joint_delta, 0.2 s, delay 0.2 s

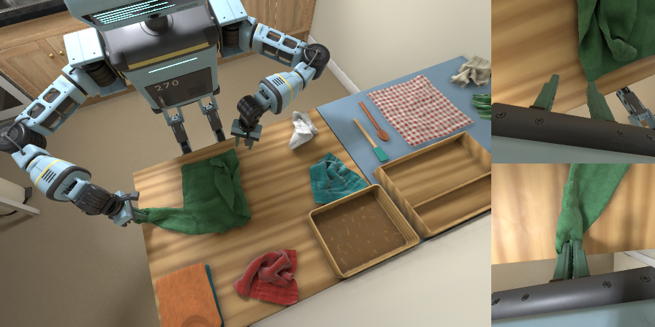R joints 102 61 -92 99 91 -66 -63, 508 -308 866, 9 26 -96, 98 14 12, 4. L joints 100 49 -88 125 80 -79 42, 387 154 893, -1 -17 -99, -56 -81 15, 45. Torso joints 436. Base. Camera 888 6 1704, -45 13 -88, 37 93 -5

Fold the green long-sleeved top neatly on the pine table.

R500500500500500500500502 L466534517503517558513497 B500500500
